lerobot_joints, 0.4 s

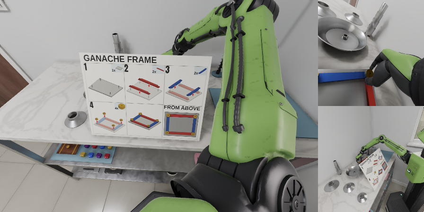R joints -48 133 70 28 125, 594 -475 42, 0 0 -100, 98 18 0, 18, tips 16 24 124, 15 69 125, 7 45 69, -10 42 62. Torso joints 555. Base. Head -38 48. Camera 112 -49 448, 53 -41 -74, -62 -79 0
{"j1.pos": -47.7, "j2.pos": 132.7, "j3.pos": 70.4, "j4.pos": 28.3, "j5.pos": 124.5, "grip.pos": 19, "thumb_x.pos": 16.1, "thumb_y.pos": 24.1, "thumb_z.pos": 124.5, "index_x.pos": 15.4, "index_y.pos": 69.5, "index_z.pos": 125.4, "middle_x.pos": 6.9, "middle_y.pos": 44.9, "middle_z.pos": 69.3, "ring_x.pos": -10.3, "ring_y.pos": 42.3, "ring_z.pos": 61.8, "t1.pos": 554.8, "forward.pos": 0.0, "left.pos": 0.0, "turn_left.pos": 0.0, "pan.pos": -38.0, "tilt.pos": 48.1}

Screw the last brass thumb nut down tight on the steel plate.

{"j1.pos": -47.8, "j2.pos": 132.7, "j3.pos": 70.3, "j4.pos": 28.4, "j5.pos": 124.5, "grip.pos": 5, "thumb_x.pos": -0.1, "thumb_y.pos": 34.3, "thumb_z.pos": 123.7, "index_x.pos": 31.4, "index_y.pos": 59.1, "index_z.pos": 124.6, "middle_x.pos": 6.9, "middle_y.pos": 44.9, "middle_z.pos": 68.5, "ring_x.pos": -10.3, "ring_y.pos": 42.3, "ring_z.pos": 61.9, "t1.pos": 554.8, "forward.pos": 0.0, "left.pos": 0.0, "turn_left.pos": 0.0, "pan.pos": -37.9, "tilt.pos": 48.1}
